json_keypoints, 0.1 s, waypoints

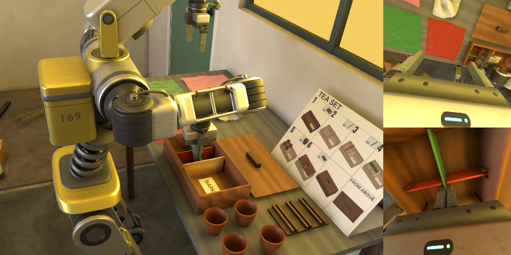R 339 65 41, 0 0 -100, 100 0 0, 3. L 418 338 352, 0 0 -100, 0 -100 0, 110. Base. Camera -100 -850 803, 34 77 -53, 93 -37 7
{"right": {"points": [338.2, 65.5, 161.1, 327.2, 65.1, 41.0, 350.0, 65.0, 41.1]}, "left": {"points": [418.0, 338.3, 471.8, 418.2, 273.4, 351.7, 418.1, 403.4, 351.8]}, "base": [0.0, 0.0, 0.000]}

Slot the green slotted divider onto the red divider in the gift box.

{"right": {"points": [339.4, 64.7, 159.3, 317.7, 64.9, 39.4, 359.6, 64.8, 39.1]}, "left": {"points": [418.4, 338.4, 471.7, 418.5, 273.4, 351.7, 418.4, 403.4, 351.7]}, "base": [0.0, 0.0, -0.001]}
